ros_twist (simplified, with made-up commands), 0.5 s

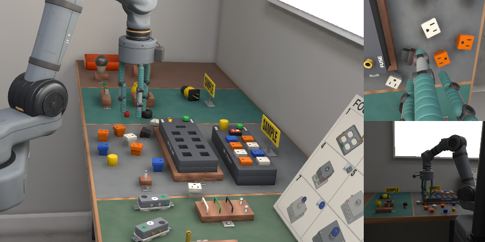R 434 303 901, 1 0 -100, -77 -63 -1, 50. Base. Camera 229 -1182 1425, 21 91 -34, 98 -20 7

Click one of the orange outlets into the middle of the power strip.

twist: {linear: {x: -0.078, y: 0.008, z: -0.056}, angular: {x: -0.01, y: 0.00, z: -0.14}}
gripper: {position: 0.050}
cmd_vel: {linear: {x: 0.000, y: 0.000}, angular: {z: 0.000}}
